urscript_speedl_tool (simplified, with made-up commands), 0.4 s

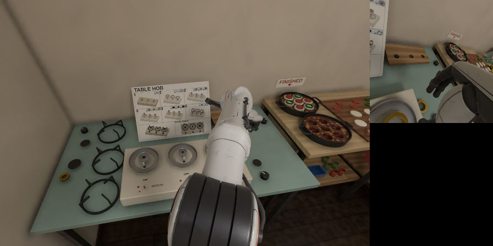R 236 593 584, 0 100 -2, 65 1 76, 63, tips 21 24 176, 34 109 178, 9 109 177, -14 57 94, -31 56 85. Base. Camera 762, 0 67 74, 100 0 0

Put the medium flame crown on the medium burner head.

speedl(in_tool([-0.060, 0.087, 0.067, 0.01, 0.00, -0.70]), a=5)
rq_move(135)
set_thumb([0.000, 0.000, 0.000])
set_index([0.000, 0.000, 0.000])
set_middle([0.000, 0.000, 0.000])
set_ring([0.000, 0.000, 0.000])
set_little([0.000, 0.000, 0.000])
set_base([0.000, 0.000, 0.000])
